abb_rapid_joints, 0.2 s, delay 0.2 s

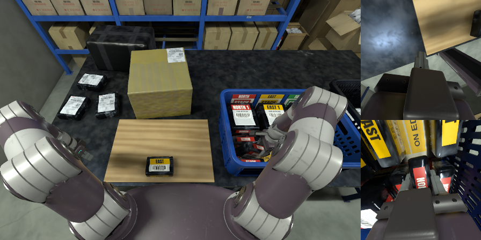R joints 35 38 42 79 0 22 55, 377 -412 119, -1 1 -100, -100 0 1, 48. L joints 49 33 50 70 14 38 -87, 325 441 141, 0 -22 -97, -44 -87 20, 0. Torso joints 821. Base. Head 0 55. Camera 15 0 906, 57 0 -82, 0 -100 0
T_ROB_R: MoveAbsJ [35.1,37.9,41.9,79.3,-0.4,21.7,55.1], vmax, fine, tool0;
T_ROB_R: g_MoveTo 47.8;
T_ROB_L: MoveAbsJ [48.9,32.5,50.1,70.4,14.0,37.6,-87.2], vmax, fine, tool0;
T_ROB_L: g_MoveTo 0.0;
Set_torso [820.9];
Set_base [0.0,0.0,0.0];
Set_head [0.1,55.2];

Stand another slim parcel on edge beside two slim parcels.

T_ROB_R: MoveAbsJ [35.4,39.9,41.8,77.8,-0.4,21.1,54.9], vmax, fine, tool0;
T_ROB_R: g_MoveTo 42.1;
Set_base [0.0,0.2,0.0];
